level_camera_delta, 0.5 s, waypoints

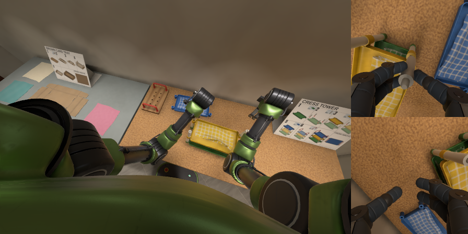R 473 620 343, -1 100 0, -68 0 -73, 21, tips 0 -20 145, 12 18 146, -12 18 147. L 126 644 360, -1 100 -8, 11 8 99, 8, tips 0 13 144, 12 -12 146, -12 -13 145. Base. Camera 870, 0 89 46, 100 0 0

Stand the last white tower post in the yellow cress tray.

R500500500500500500501t500500500i500500500m500501500 L502508500497500501492t500475486i500525487m500526486 B500500500
